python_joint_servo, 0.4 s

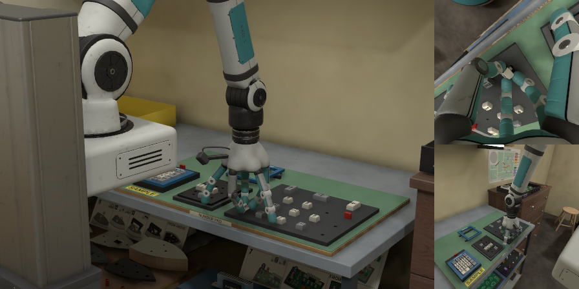R joints -1 38 124 0 18 -5, 472 8 40, 0 0 -100, 99 10 0, 16, tips 0 -16 147, 90 -29 145, 10 13 147, -9 12 147, -94 -30 144. Torso joints 743. Base. Camera -658 -990 640, 69 66 -29, 69 -72 0
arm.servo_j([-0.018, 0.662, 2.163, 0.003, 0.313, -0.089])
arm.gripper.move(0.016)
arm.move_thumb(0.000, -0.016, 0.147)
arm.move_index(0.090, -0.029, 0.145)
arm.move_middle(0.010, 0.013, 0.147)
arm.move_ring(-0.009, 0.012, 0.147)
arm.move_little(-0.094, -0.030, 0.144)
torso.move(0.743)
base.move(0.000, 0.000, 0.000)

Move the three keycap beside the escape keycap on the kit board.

arm.gripper.move(0.020)
arm.move_thumb(0.000, -0.018, 0.147)
arm.move_index(0.089, -0.029, 0.145)
arm.move_middle(0.012, 0.015, 0.147)
arm.move_ring(-0.010, 0.014, 0.147)
arm.move_little(-0.094, -0.030, 0.143)
